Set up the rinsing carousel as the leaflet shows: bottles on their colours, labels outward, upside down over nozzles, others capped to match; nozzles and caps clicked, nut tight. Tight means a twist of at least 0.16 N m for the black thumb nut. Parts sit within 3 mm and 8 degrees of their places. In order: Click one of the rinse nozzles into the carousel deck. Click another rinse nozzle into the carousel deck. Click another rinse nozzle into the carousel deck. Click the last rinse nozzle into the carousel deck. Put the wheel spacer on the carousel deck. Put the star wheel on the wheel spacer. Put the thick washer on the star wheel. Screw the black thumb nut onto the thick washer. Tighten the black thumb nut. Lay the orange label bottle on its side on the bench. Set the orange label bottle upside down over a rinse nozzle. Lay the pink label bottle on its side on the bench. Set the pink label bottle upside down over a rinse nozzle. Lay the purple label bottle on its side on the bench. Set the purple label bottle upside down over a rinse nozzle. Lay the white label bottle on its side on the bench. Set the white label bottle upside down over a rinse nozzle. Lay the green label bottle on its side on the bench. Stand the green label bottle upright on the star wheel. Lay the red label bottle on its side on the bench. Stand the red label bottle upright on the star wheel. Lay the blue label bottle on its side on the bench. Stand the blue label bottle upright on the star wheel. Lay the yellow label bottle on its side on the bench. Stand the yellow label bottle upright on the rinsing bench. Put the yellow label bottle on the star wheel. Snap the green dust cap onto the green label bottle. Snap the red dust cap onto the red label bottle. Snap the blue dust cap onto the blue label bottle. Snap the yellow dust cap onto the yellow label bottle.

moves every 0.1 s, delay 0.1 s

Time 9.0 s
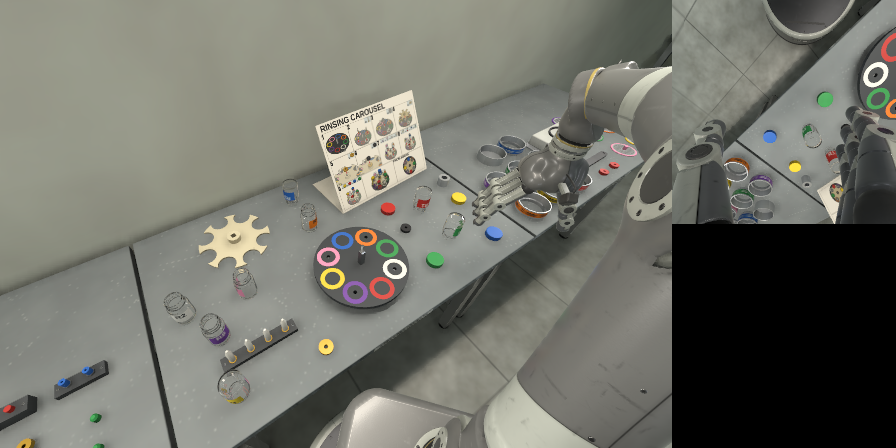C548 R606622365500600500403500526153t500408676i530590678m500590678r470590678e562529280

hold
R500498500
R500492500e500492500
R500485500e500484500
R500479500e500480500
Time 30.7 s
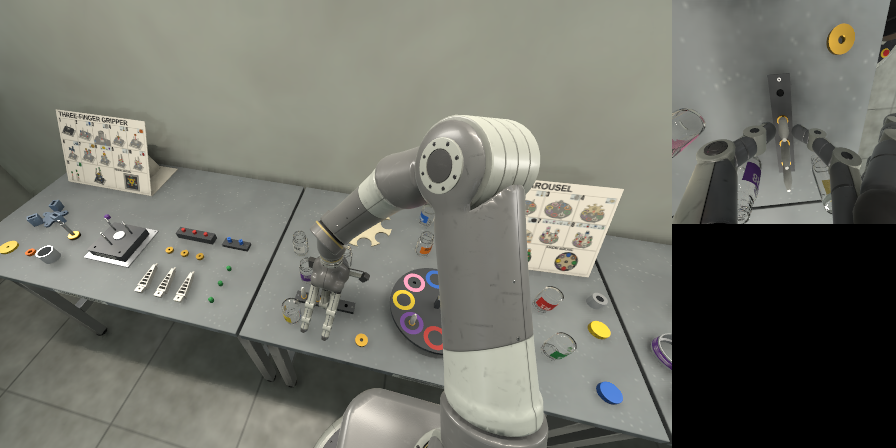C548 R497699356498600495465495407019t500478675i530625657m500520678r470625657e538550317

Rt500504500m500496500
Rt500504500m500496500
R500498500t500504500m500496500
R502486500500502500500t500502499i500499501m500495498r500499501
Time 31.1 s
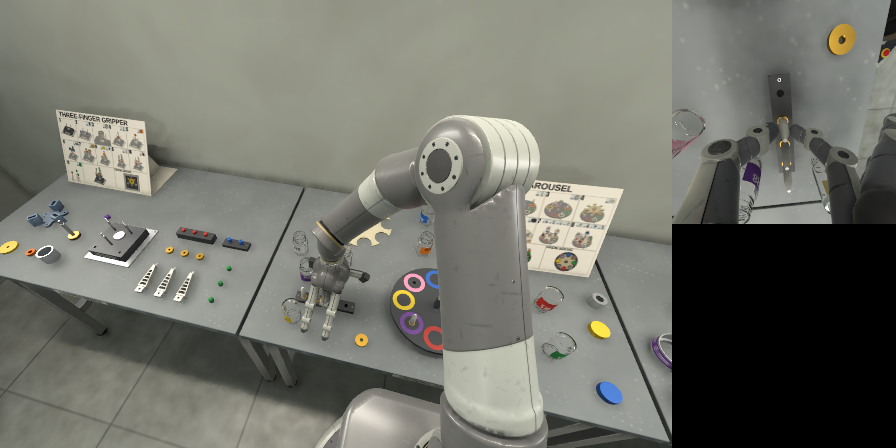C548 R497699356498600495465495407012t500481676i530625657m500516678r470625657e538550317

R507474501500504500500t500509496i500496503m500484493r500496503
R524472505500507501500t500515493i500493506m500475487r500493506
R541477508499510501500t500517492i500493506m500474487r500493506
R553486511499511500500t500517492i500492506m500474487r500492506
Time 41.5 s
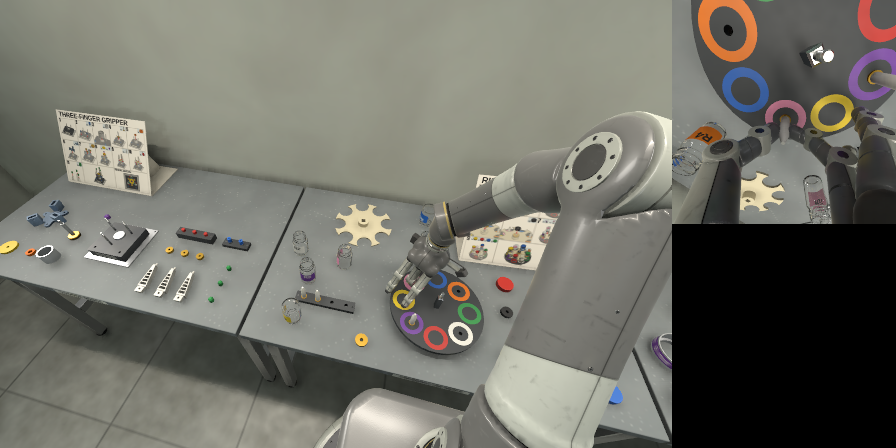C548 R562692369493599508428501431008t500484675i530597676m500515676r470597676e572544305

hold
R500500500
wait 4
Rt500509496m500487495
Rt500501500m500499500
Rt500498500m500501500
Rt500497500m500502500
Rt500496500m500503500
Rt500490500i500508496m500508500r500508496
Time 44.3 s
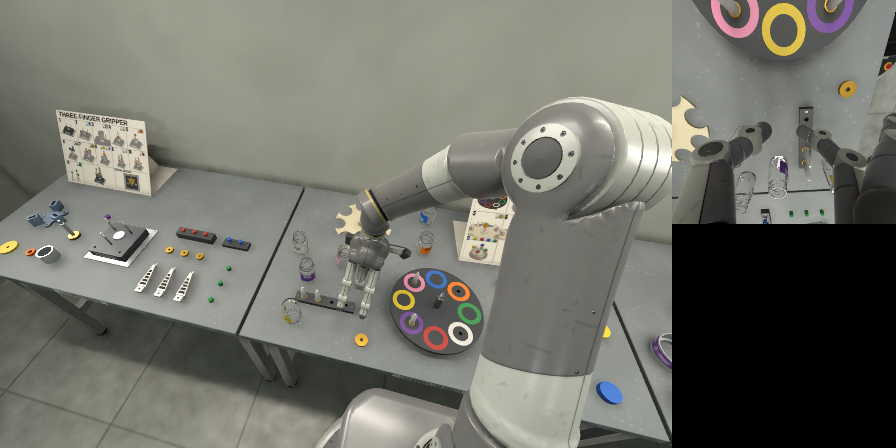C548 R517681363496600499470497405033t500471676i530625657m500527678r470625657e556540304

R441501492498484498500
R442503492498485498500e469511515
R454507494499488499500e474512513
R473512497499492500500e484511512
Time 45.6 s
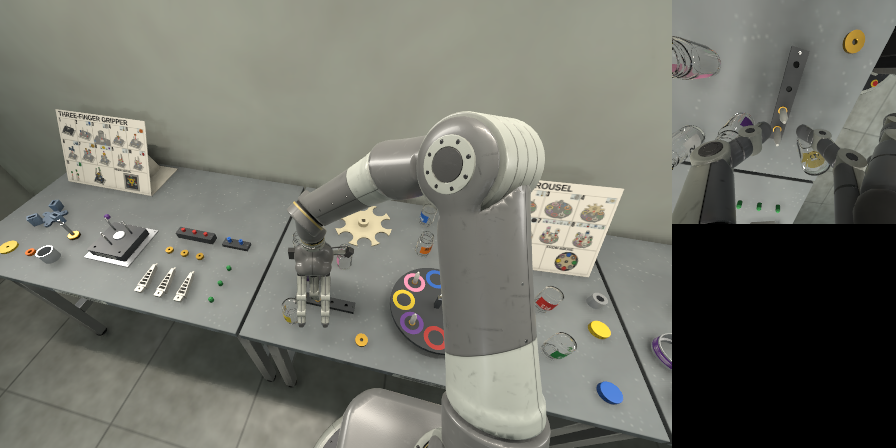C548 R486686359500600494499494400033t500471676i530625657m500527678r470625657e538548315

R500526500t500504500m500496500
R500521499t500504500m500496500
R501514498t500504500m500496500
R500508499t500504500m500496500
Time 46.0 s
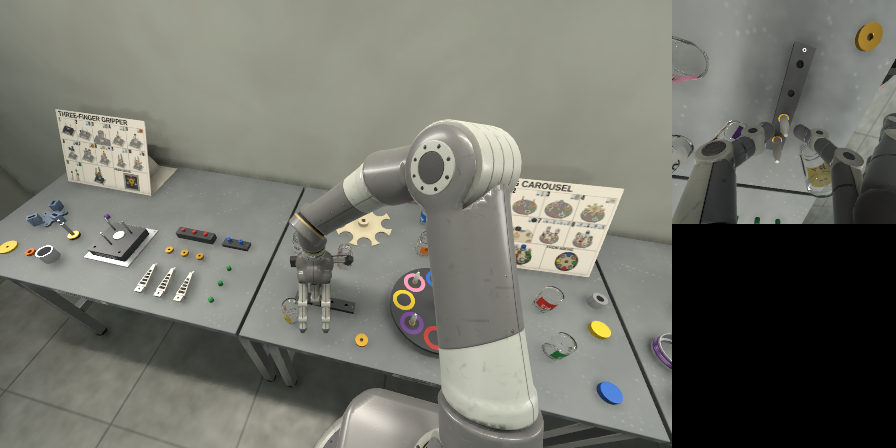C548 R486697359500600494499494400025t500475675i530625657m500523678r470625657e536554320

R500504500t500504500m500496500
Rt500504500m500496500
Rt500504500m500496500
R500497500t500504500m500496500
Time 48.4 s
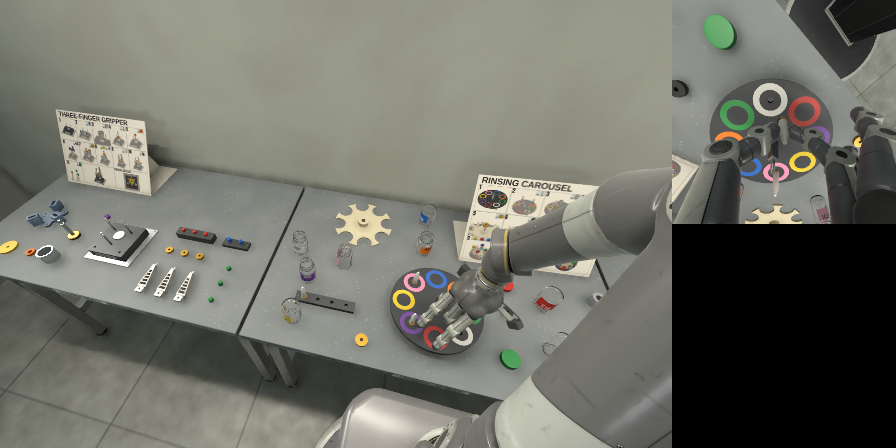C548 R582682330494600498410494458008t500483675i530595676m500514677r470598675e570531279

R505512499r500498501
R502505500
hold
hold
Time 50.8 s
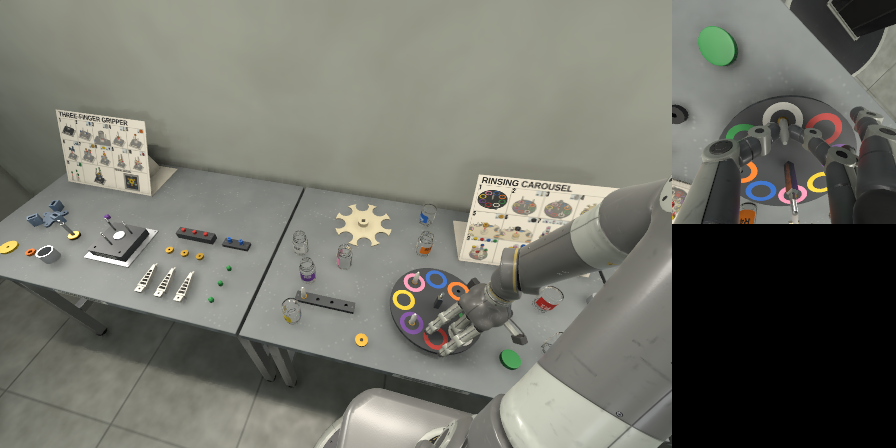C548 R587692328493600499407493463008t500484675i530595676m500514677r470595676e578536286

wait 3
Rt500515494m500476489r500499500
Rt500507498m500489496
Rt500499500m500500501r500501500
Rt500498500m500502500r500501500
Rt500497500m500503500
Rt500496499m500503499
Rt500490500i500511494m500510500r500511494
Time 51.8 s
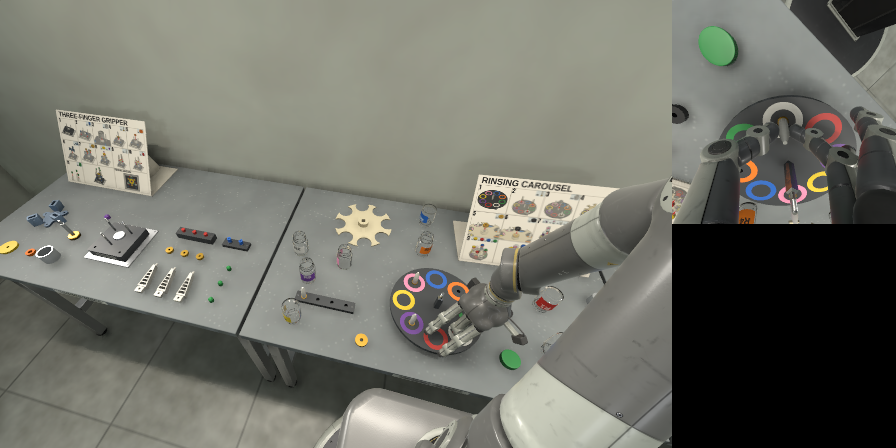C548 R587692328493600499407493463013t500481675i530595676m500517678r470596676e578536286

Ri500517491r500516491
Rt500493501i500523486r500517490
Rr500516489
Ri500511491r500513490
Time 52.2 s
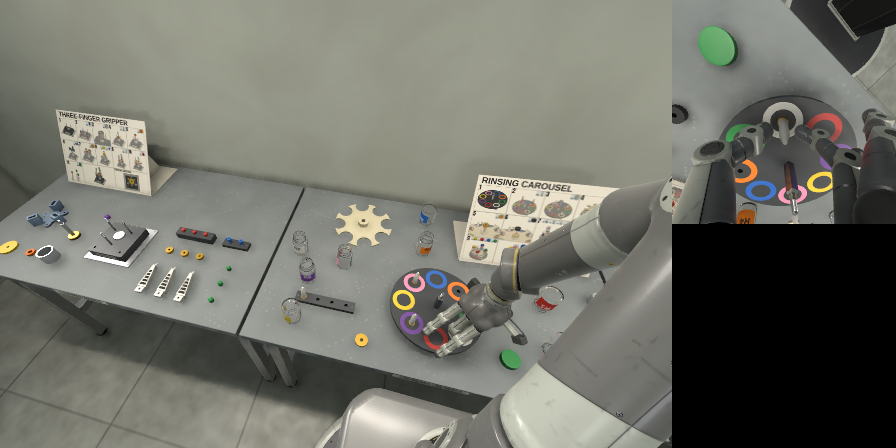C548 R587692328493600499407493463030t500473675i530611668m500526678r470609669e578536286

R500490500500501500500t500499500i500507493r500511491
R499477500500502500500i500506495
R487469503500502500500t500499500
R471467508500503500500r500502498
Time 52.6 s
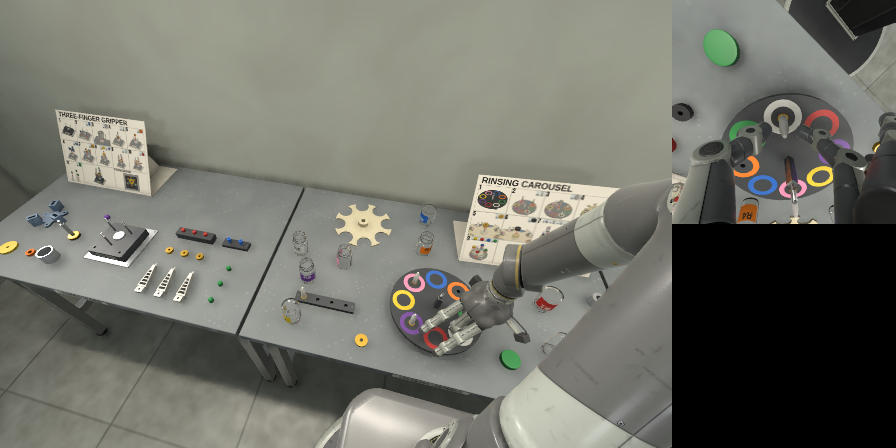C548 R587688328493600499407493464032t500471676i530622659m500527678r470623659e575533282

R457475513499503500500
R447486516499503500500
R443495517
R442498517500502501500
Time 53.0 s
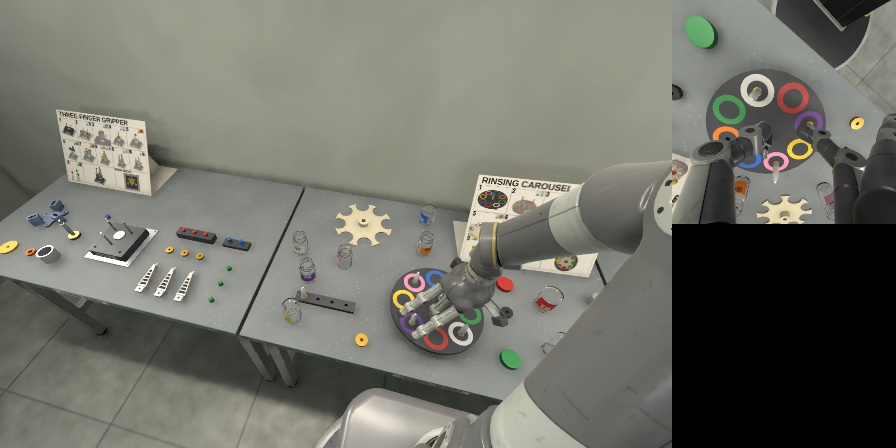C548 R570677333494600499405494468033t500471676i530624657m500527678r470624657e563528277

R442500516500503501500
R442500517500503501500
R442500518500503501500
R442500517500503500500
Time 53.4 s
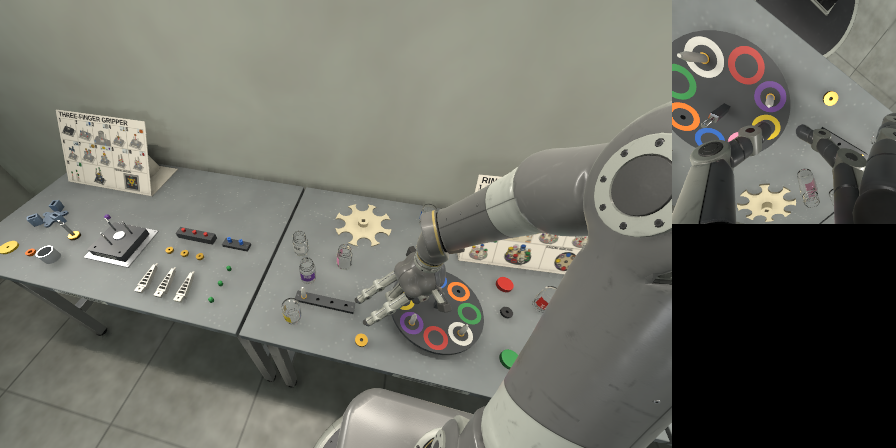C548 R544676341494600499404494473033t500471676i530624657m500527678r470625657e555529282

R443500516500502500500
R442500516500502501500
R442500517500503501500
R443500517500503501500
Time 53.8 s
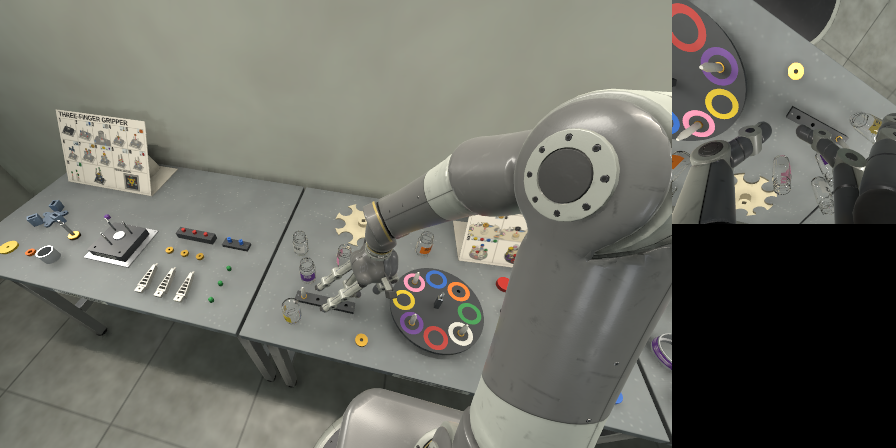C548 R518676348494600499403494477033t500471676i530624657m500527678r470625657e548532291

R443501517501502501500
R443503516501502500500
R445509515500503500500
R449516515
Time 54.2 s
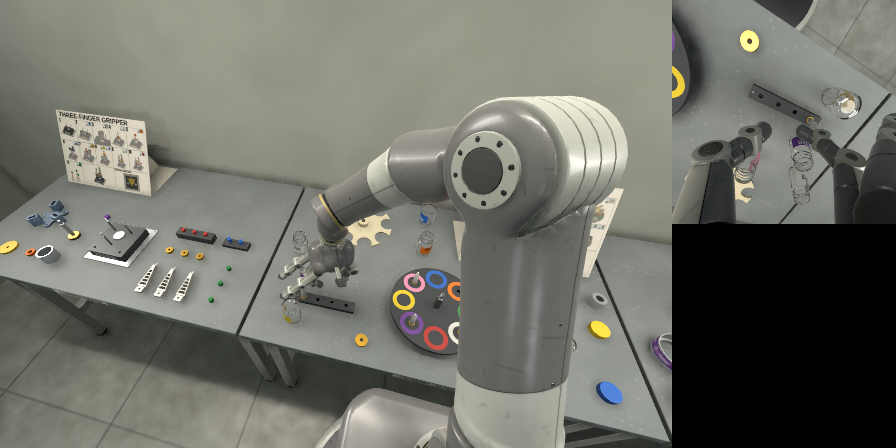C548 R492677356495600499402495481033t500471676i530624657m500527678r470625657e537537301

R464519511500501501500
R481519506501501501500
R493514502
R498507500
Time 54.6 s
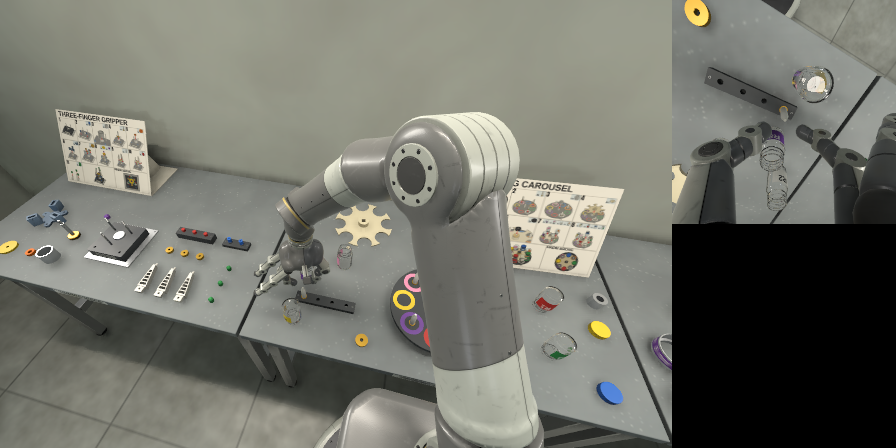C548 R476685361495600499401495484033t500471676i530624657m500527678r470625657e528546310

hold
hold
hold
R501512500t500501500m500499500
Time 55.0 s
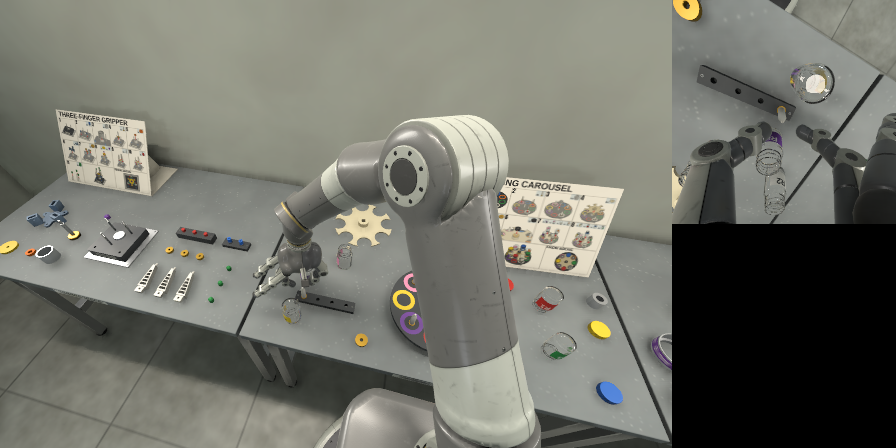C548 R475686361494600499402494484033t500471676i530624657m500527678r470625657e527547311

R500524501t500504500m500496500
R500527501
R499522500t500504500m500496500
R500514499t500504500m500496500
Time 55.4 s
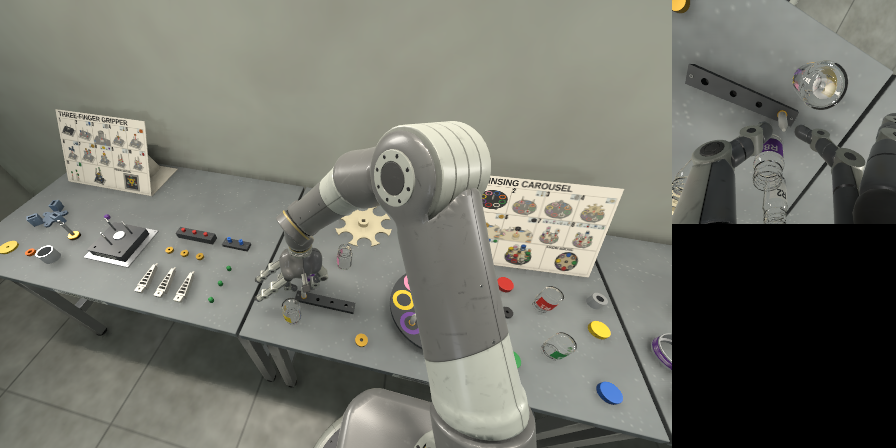C548 R475696361494600499402494484027t500474676i530624657m500524678r470625657e524552316

R500508500t500504500m500496500
Rt500504500m500496500
Rt500504500m500496500
Rt500504500m500496500
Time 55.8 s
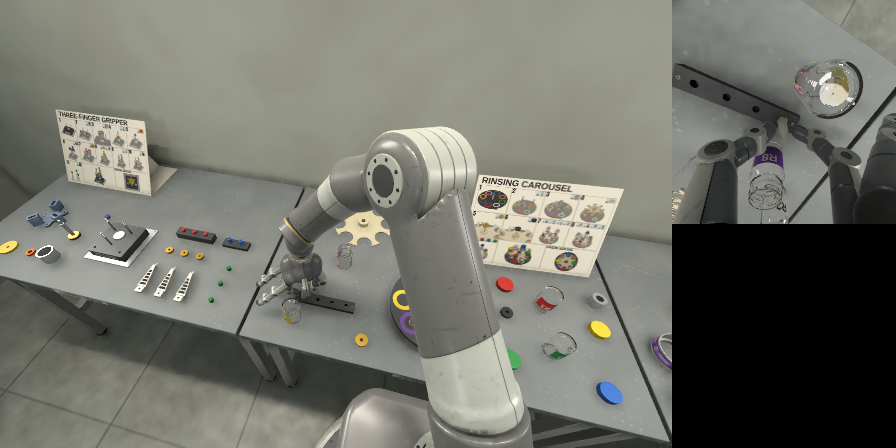C548 R475699361494600499402494484019t500478676i530624657m500520678r470625657e524554317

R501498500t500504500m500496500e498498497
R502485500500502500500t500504500m500496500
R506472499500505500500t500504500m500495500
R524467499500509500500t500503499m500494498r500499501
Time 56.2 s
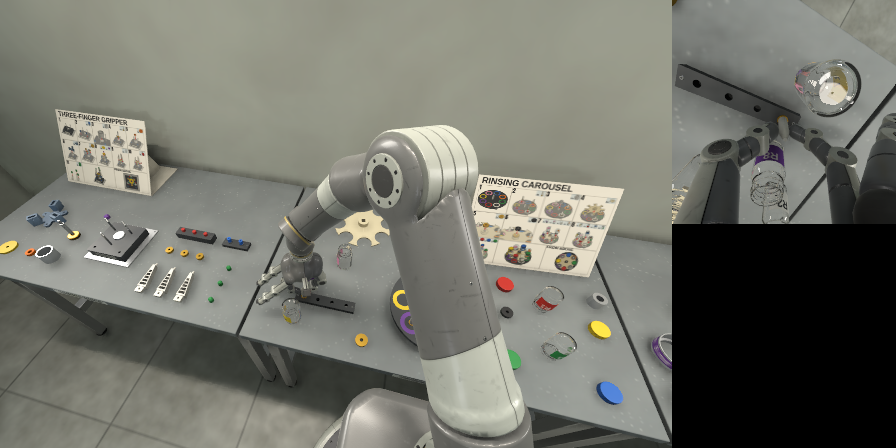C548 R475696361494600499401494485012t500481676i530624657m500516678r470625657e524552315

R542470500499512500500t500509496i500497503m500485493r500495505
R553476501499513500500t500515493i500493506m500475487r500493506
R557482500500513500500t500517492i500490508m500473486r500493506
R559486500500513500500t500518492m500473486r500492506
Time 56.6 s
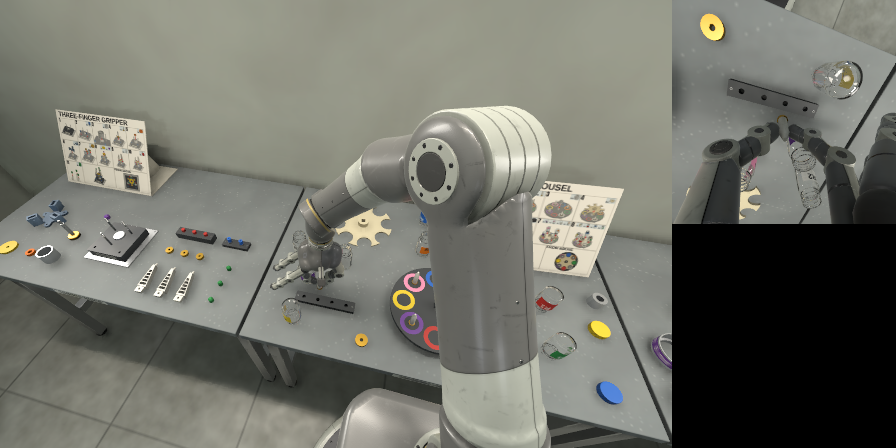C548 R491683361494600501400494501008t500483675i530622660m500514677r470621660e534541306

R560489500499513500500i500492506m500473487r500492506
R560493500499513499500i500492505r500492506
R560496500499513499500i500492505r500492505
R560497500499513500500i500492505r500492505
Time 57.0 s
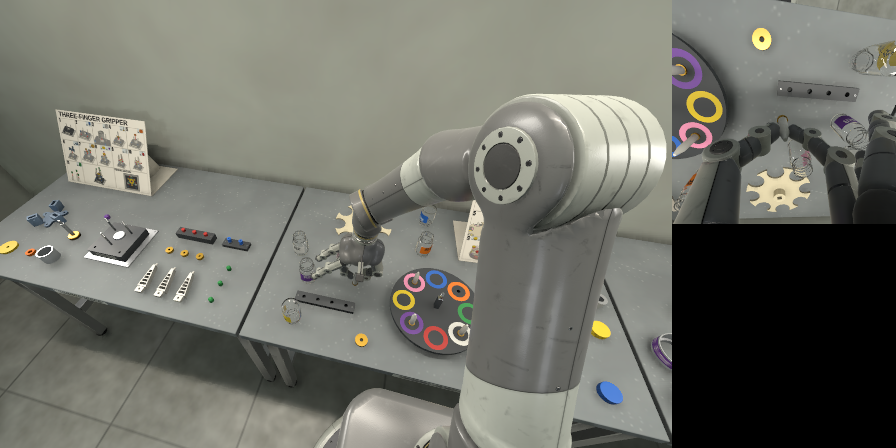C548 R518678361494600502403493521007t500483675i530612668m500514677r470612667e545536298

R561499500499513500500i500492505r500492505
R561501500500513499500i500492504r500492504
R560502500500513499500
R560503500500513499500
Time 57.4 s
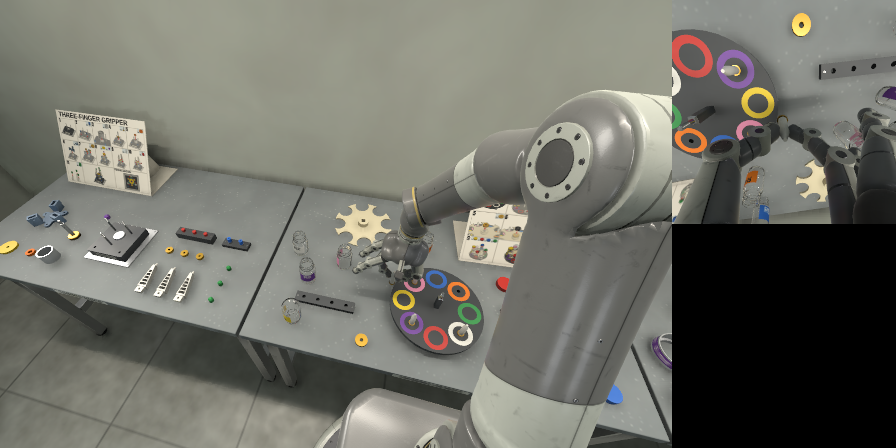C548 R545678361494600503409493541007t500483675i530602673m500514677r470603673e554534295

R561504500500513499500i500496502r500495502
R560506500500513500500
R559507501500513500500
R557510500500512499500
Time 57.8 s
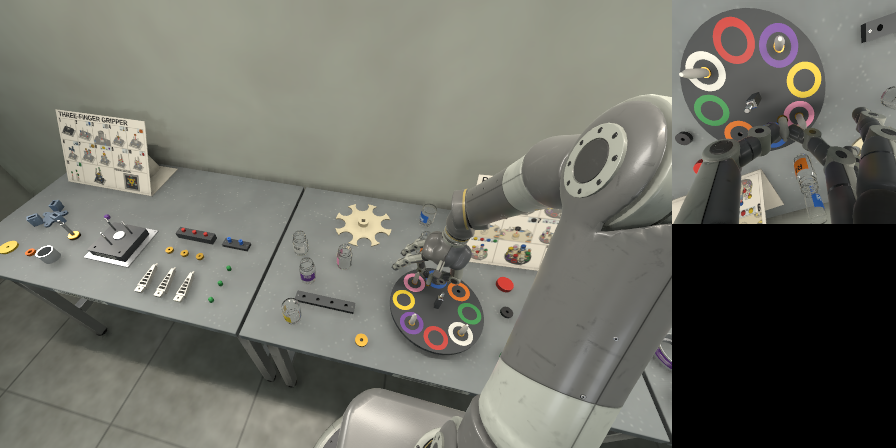C548 R571680361495600504419493558007t500483675i530597676m500514677r470596675e564536295

R551512500500511499500e517510509
R535514500500508500500
R517515500500504500500
R506510500
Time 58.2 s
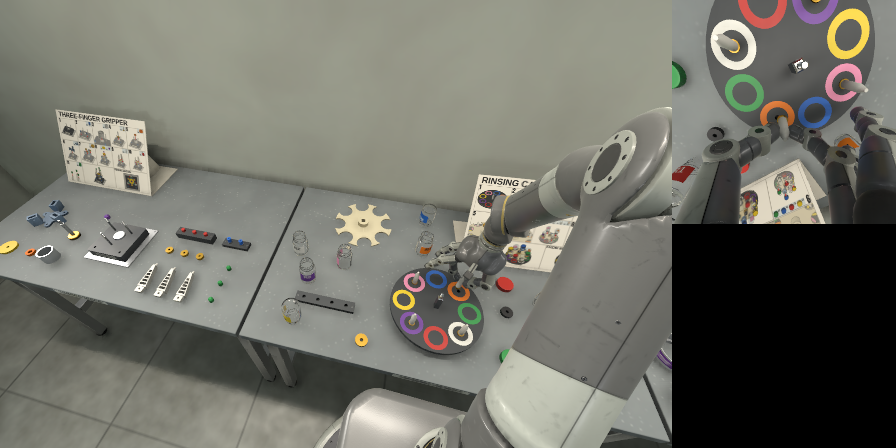C548 R593685361495600504429494570007t500483675i530595676m500514677r470595676e573541299

R502504500
hold
R500500500500500499500
hold
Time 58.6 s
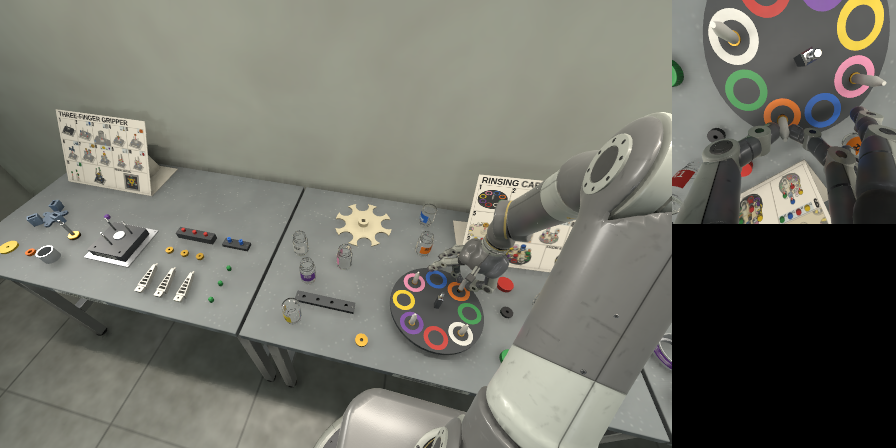C548 R595688361495600504430494571007t500483675i530595676m500514677r470595676e574542300

hold
hold
hold
R500501500501500502500
R501502501502500503500
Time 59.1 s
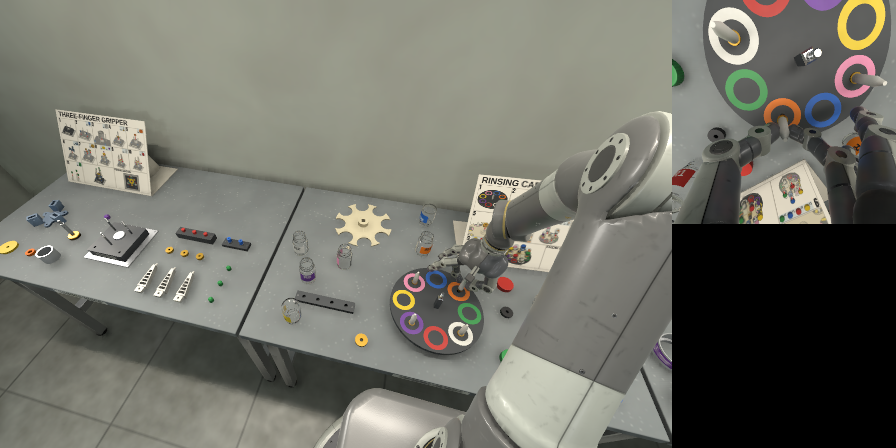C548 R595688361496600504430494571007t500483675i530595676m500514677r470595676e574542300

R502504501
R500505501
R499505500
R500505500501500500500
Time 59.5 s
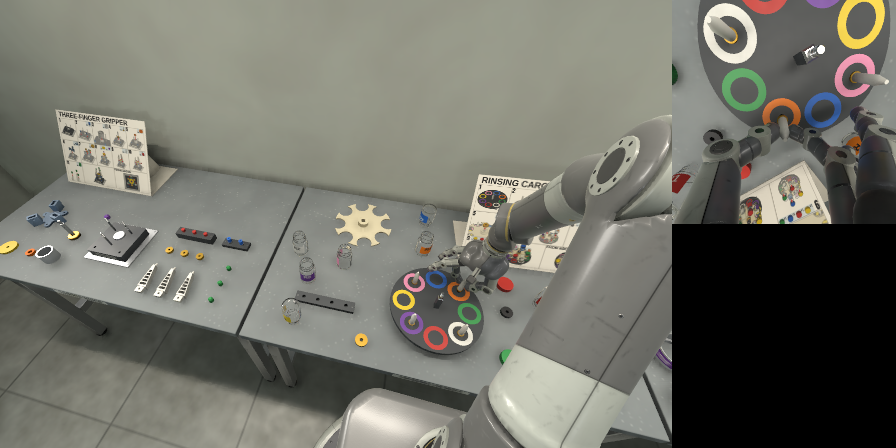C548 R595689361493600506430491571007t500483675i530595676m500514677r470595676e576543300

R500506500
R500507500
R500507500
R499508500
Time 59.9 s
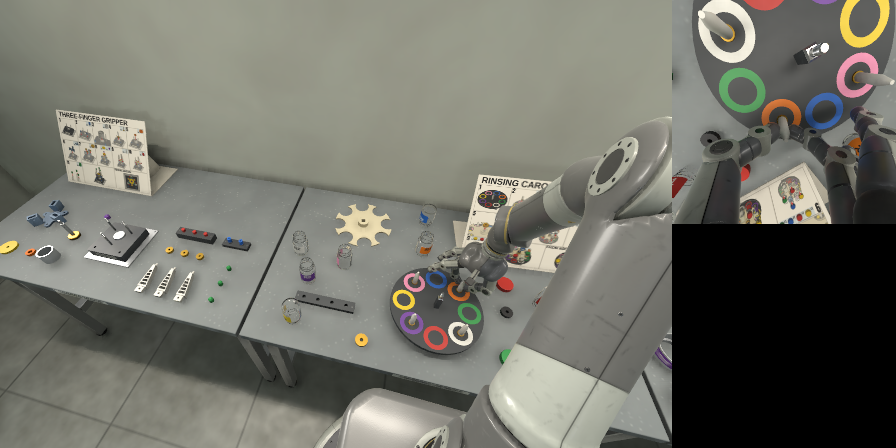C548 R595691361493600507430491571007t500484675i530595676m500514677r470595676e577544301

R499509499
hold
hold
hold
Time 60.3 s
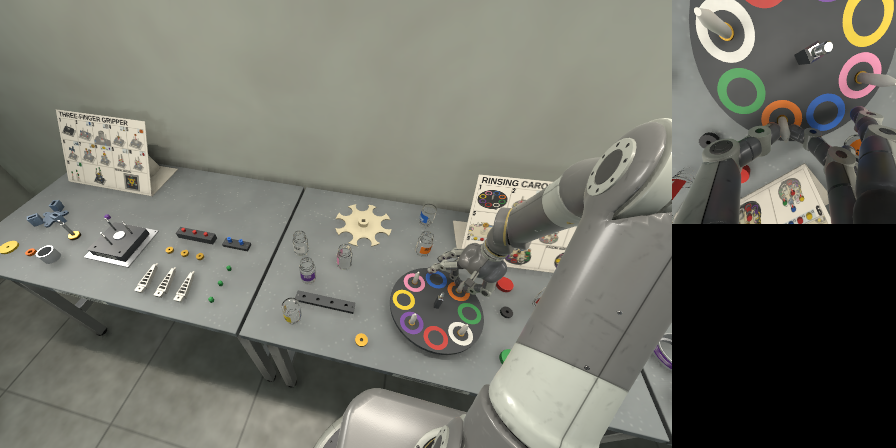C548 R595692361493600507430491571007t500484674i530595676m500514677r470595676e578544302

R500500501
hold
hold
R500501500
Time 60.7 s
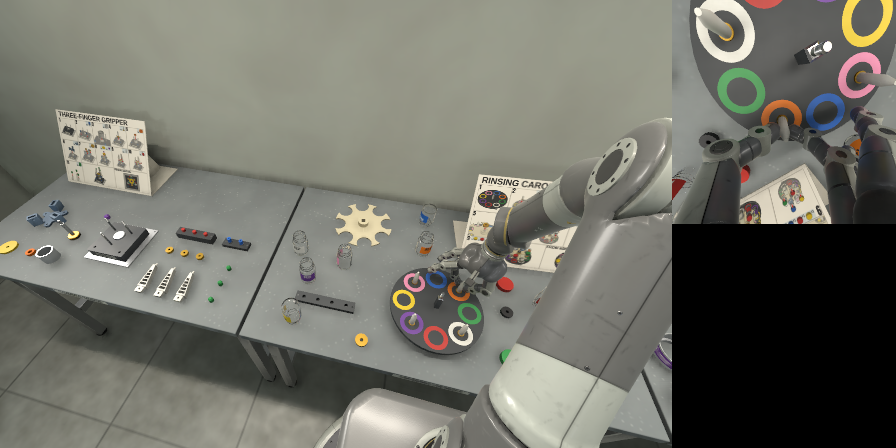C548 R595692361493600506430491571007t500484675i530595676m500514677r470595676e578544301

hold
R500500500
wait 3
Rt500510496m500483493
Rt500502499m500497499
Rt500499500m500501500
Rt500498500m500502500
Rt500497500m500503500
Rt500493500i500505497m500507500r500505497
Rt500482500i500517491m500516500r500516491
Rt500476501i500520488m500522500r500517491
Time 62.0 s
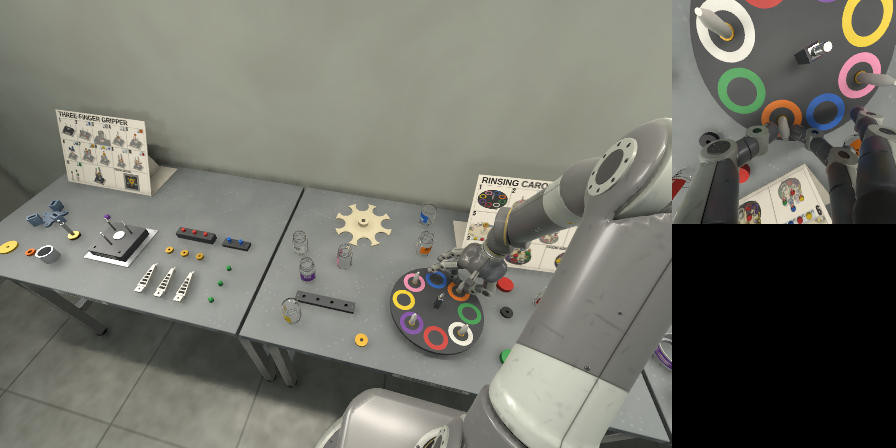C548 R595692361493600507430491571015t500480675i530596676m500518678r470596676e578544301

Rt500481501i500519487r500521487
Ri500514489r500515489
Ri500510492r500511491
hold
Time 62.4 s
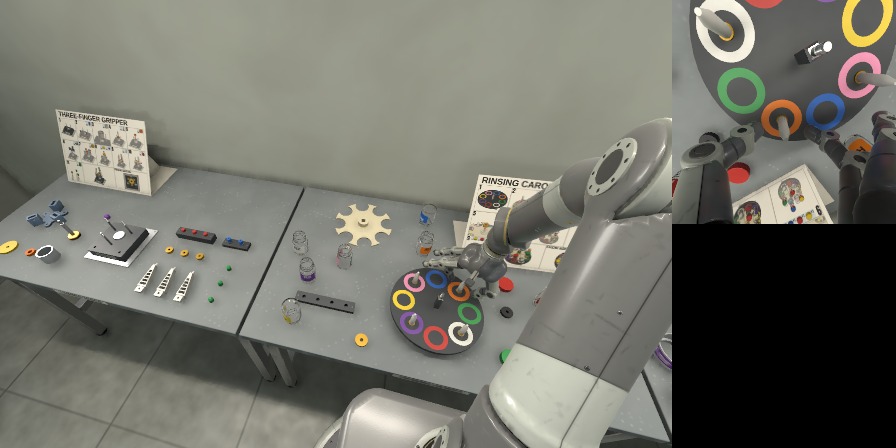C548 R595692361493600507430491571057t500459676i530618662m500539678r470618663e578544301

R501495500i500503497
R502484500r500502499
R510475499499499500500
R528472498499499499500
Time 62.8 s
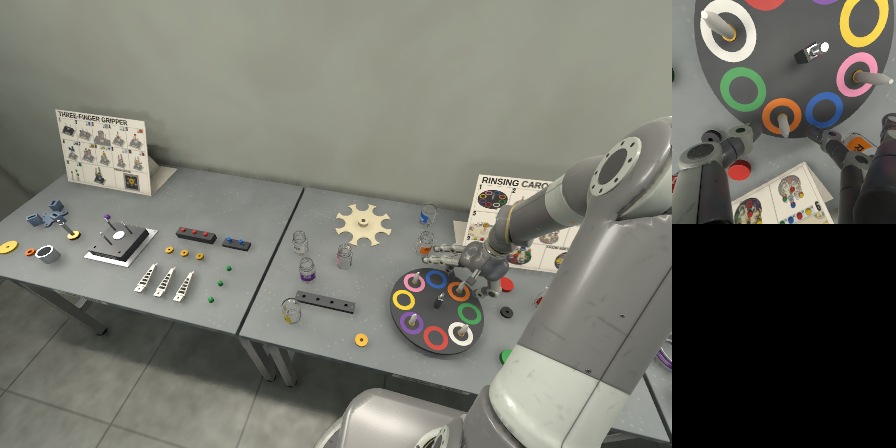C548 R596689361493600507430491571060t500458676i530624658m500540678r470624657e577543299

R546476498499499499500
R556483497499499500500
R560490496499499500500
R562494496499499499500
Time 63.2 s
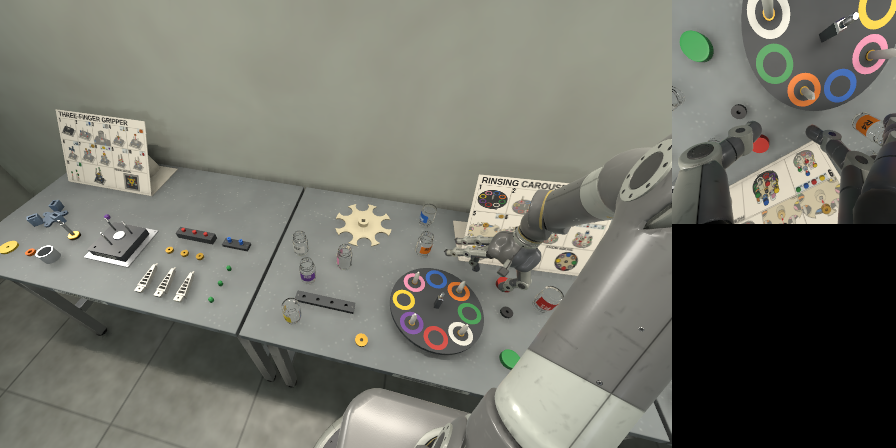C548 R613678360494600505429492570060t500457676i530624657m500540678r470625657e581542295

R562496496499499499500
R561497497500499499500
R561499497500498499500
R561501496
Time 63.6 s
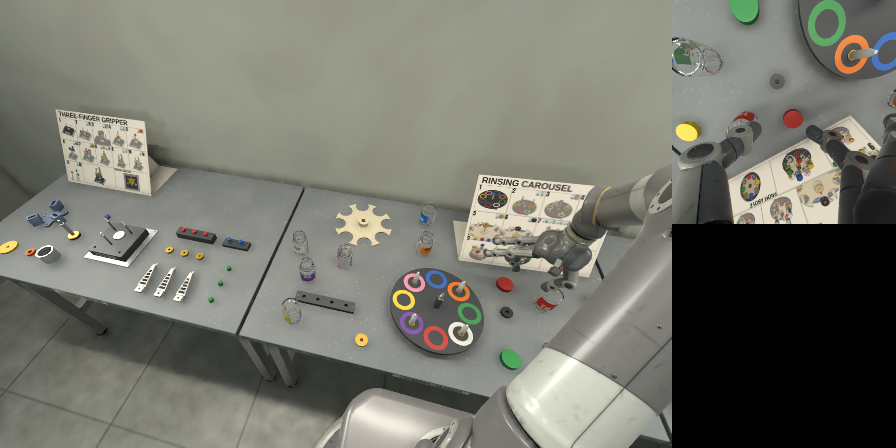C548 R641676358495600504427493568060t500457676i530624657m500540678r470625657e593548295

R561503496500499498500
R561507497
R560511497499499499500
R559515497499499499500
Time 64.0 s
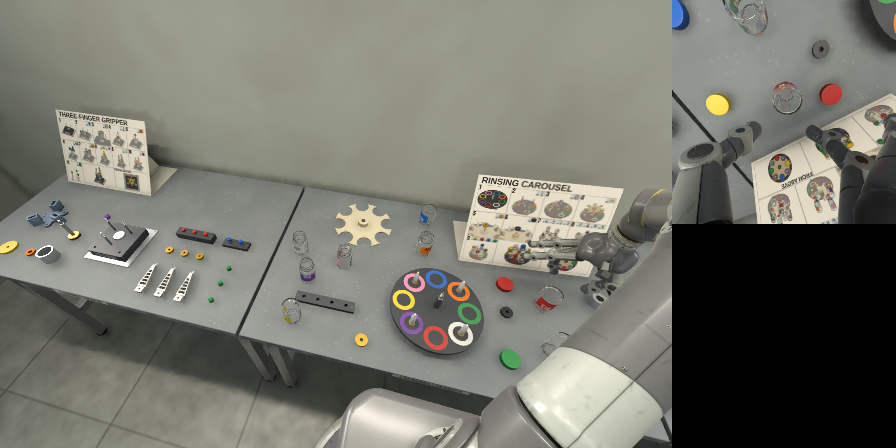C548 R668678357496600503426494567060t500457676i530624657m500540678r470625657e607561296

R556518497500499498500
R550519497
R544519497
R531519499500499498500
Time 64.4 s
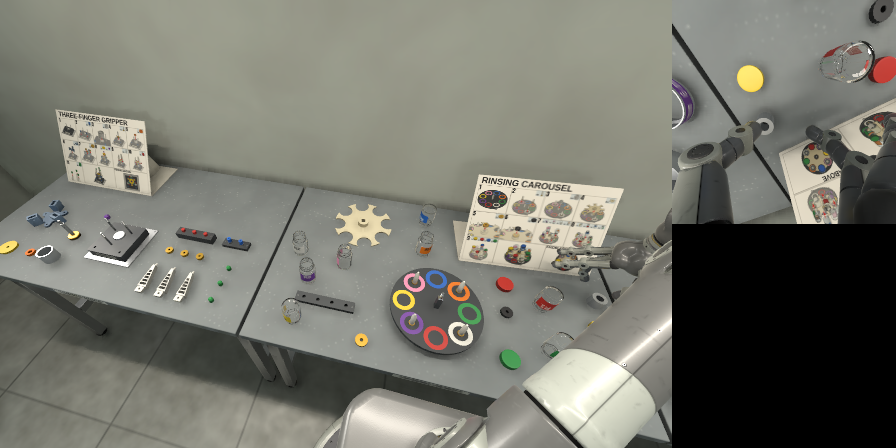C548 R692685355496600502425496566060t500457676i530624657m500540678r470625657e620583299

R519518500
R509511500
R504505500
hold
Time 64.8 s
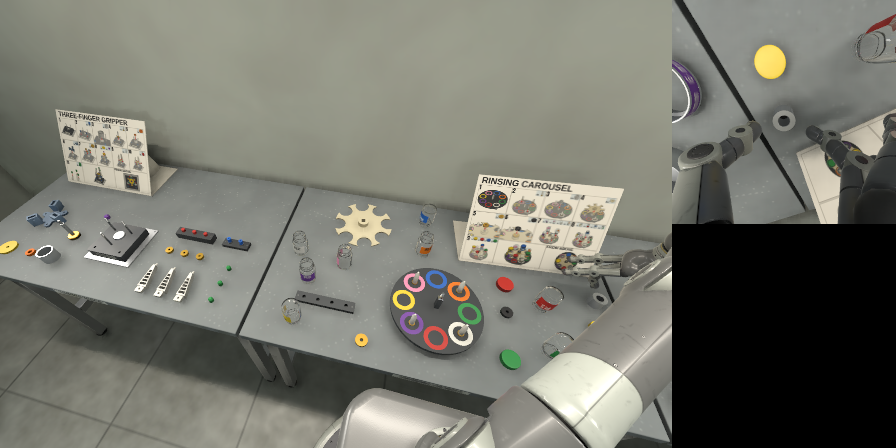C548 R702692354497600502424497565060t500457676i530624657m500540678r470625657e625597300

hold
hold
hold
R499512502t500504500m500497500
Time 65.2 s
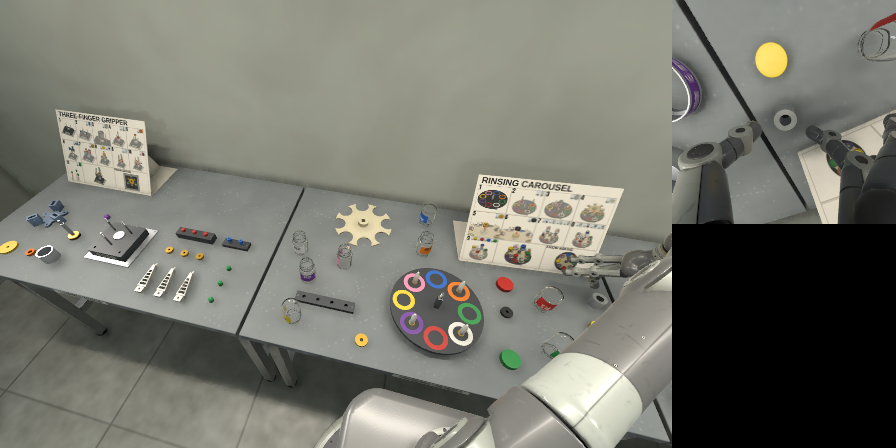C548 R703692354498600502424497565060t500457676i530624657m500540678r470625657e625597300

R499523504t500505500m500495500
R499526504t500505500
R499521502t500505500m500495500
R499514500t500506500m500495500
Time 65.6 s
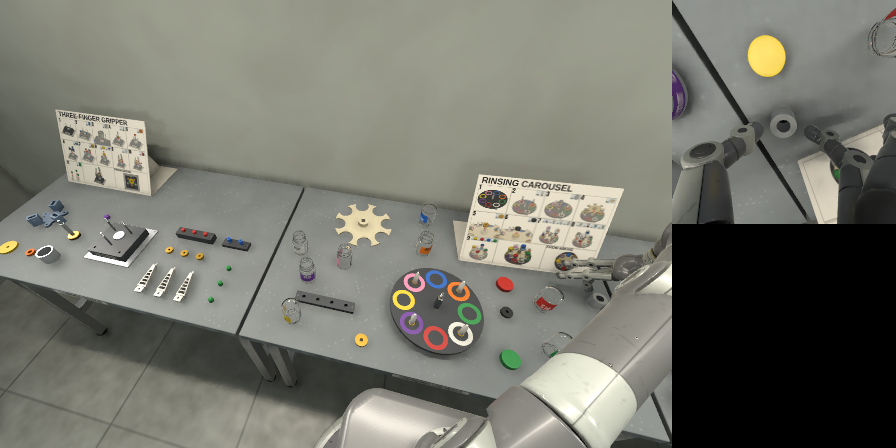C548 R702700356497600502424497565053t500461676i530624657m500537678r470625657e625603301

R500508500t500506500m500495500
R501503500t500506500m500495500
R500501500t500506500m500495500
Rt500506500m500495500
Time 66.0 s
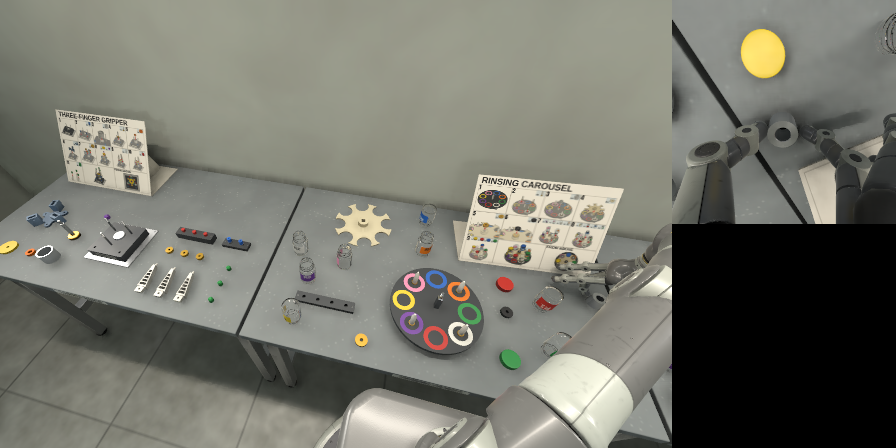C548 R702705356498600502424497565041t500467676i530624657m500531678r470625657e626606301

R499497500t500506500m500495500
R494485500500497500500t500503499m500496499
R488472499500495500500t500508497i500497503m500487496r500497503
R478465498500495500500t500513495i500494505m500479492r500493506
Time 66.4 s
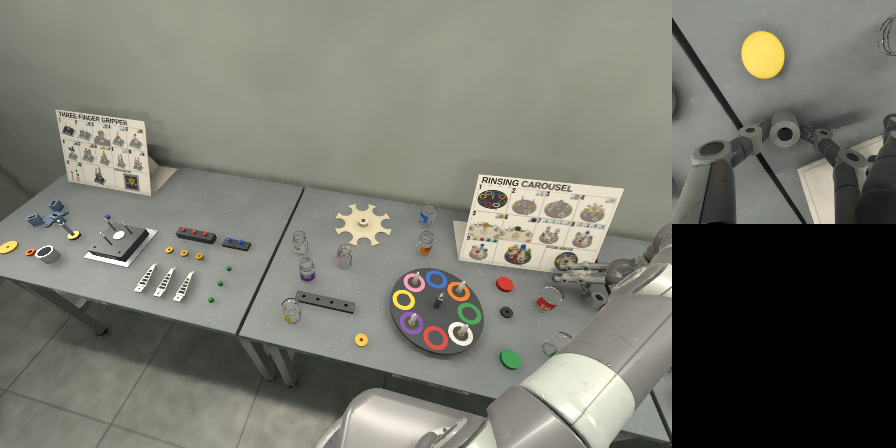C548 R701703356498600502423497564036t500471677i530624657m500529679r470624657e625602301

R469466498500495501500t500514495i500493506m500477492r500493506
R462466498500496501500t500515495i500492506m500477492r500492506
R457464498500496500500i500492506r500492506
R453462497499496500500i500492506r500492506
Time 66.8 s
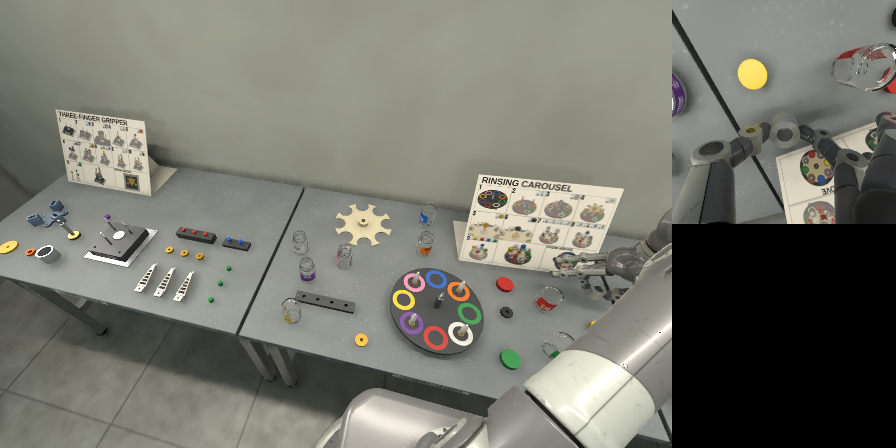C548 R688688355498600502419497558033t500472676i530618662m500528678r470617663e618579298

R451464497499496501500i500492505r500492505
R449469498500496502500i500492505r500492505
R446475497499496502500i500492505r500493504
R444482497499495501500i500492505r500493504
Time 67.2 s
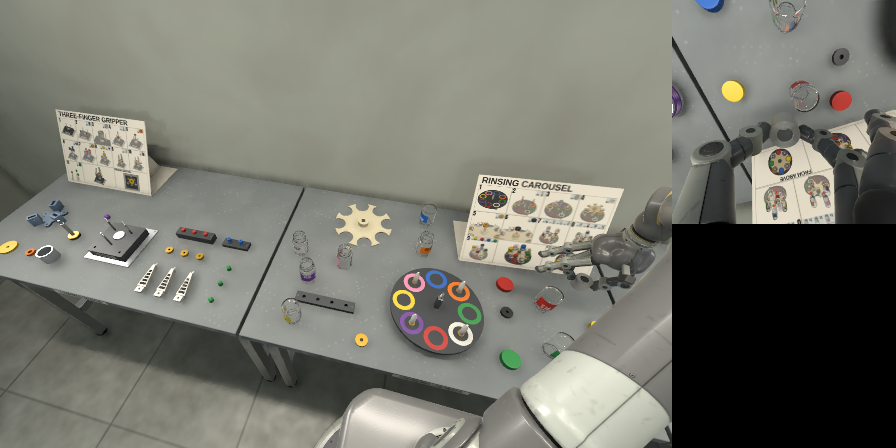C548 R667672354498600503415497553033t500472676i530608669m500528678r470607670e605556293

R442490498499495501500i500492504r500493503
R440496497499495501500i500492504r500494503e468476494
R440499496499495501500i500494503r500495502
R440499496500495501500i500496502r500495502
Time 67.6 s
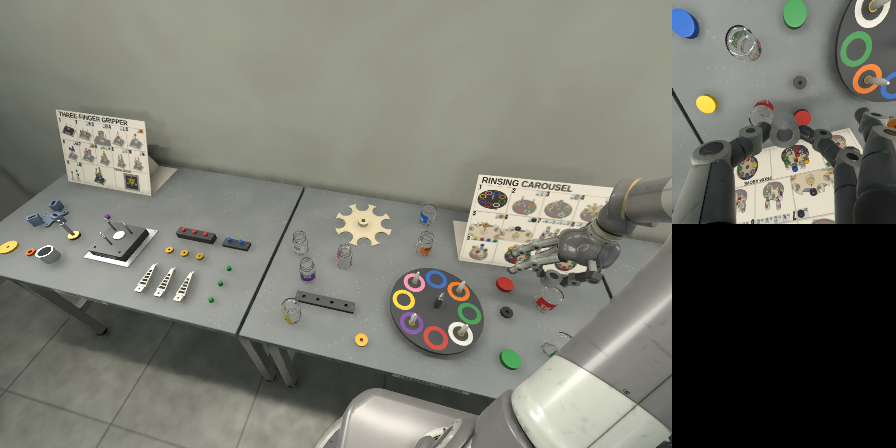C548 R641667352498600502411497546033t500472676i530599674m500528678r470599674e590543289

R441499497500494501500
R441499497499495501500
R440500497499495501500
R440500496500495501500
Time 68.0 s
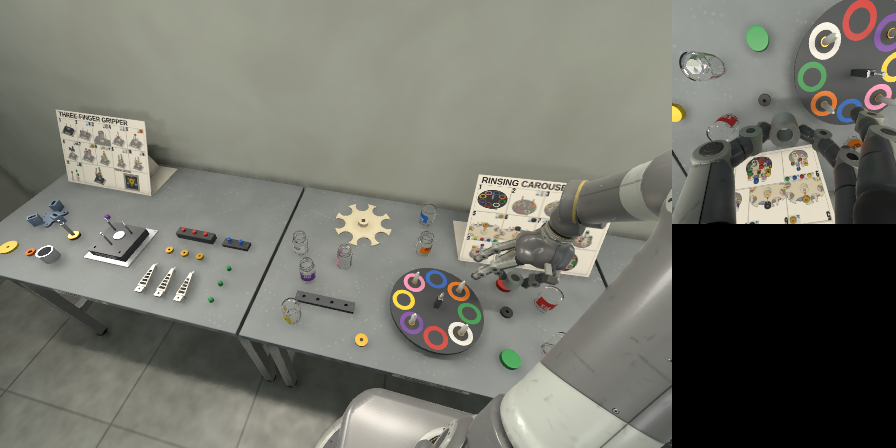C548 R615667351498600502408497539033t500472676i530595676m500528678r470595676e577535285

R441499496500495501500
R442500496500495501500
R444502497500495501500
R454507497500496500500
